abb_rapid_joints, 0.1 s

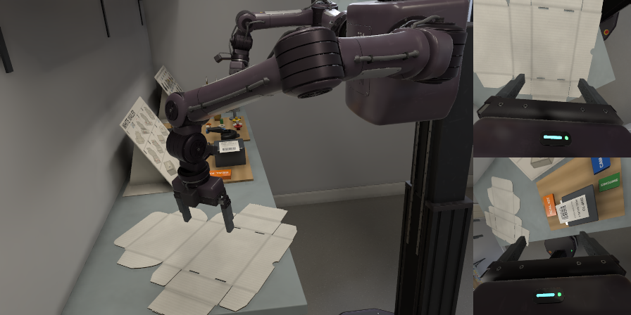R joints 31 99 -30 96 -76 29 111, 420 -470 1137, 22 38 -90, -22 -88 -42, 110. L joints 97 29 -116 78 -66 21 16, 540 157 999, -10 -15 -98, -83 55 0, 110. Torso joints 851. Base. Camera 487 947 1476, -3 -92 -38, -99 7 -8
T_ROB_R: MoveAbsJ [31.1,99.1,-29.9,95.9,-75.6,29.4,111.5], vmax, fine, tool0;
T_ROB_R: g_MoveTo 110.0;
T_ROB_L: MoveAbsJ [97.2,29.5,-116.3,77.7,-66.1,20.6,16.0], vmax, fine, tool0;
T_ROB_L: g_MoveTo 110.0;
Set_torso [851.1];
Set_base [0.0,0.0,0.0];

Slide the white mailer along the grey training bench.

T_ROB_R: MoveAbsJ [33.5,89.7,-34.2,96.2,-74.7,24.9,112.0], vmax, fine, tool0;
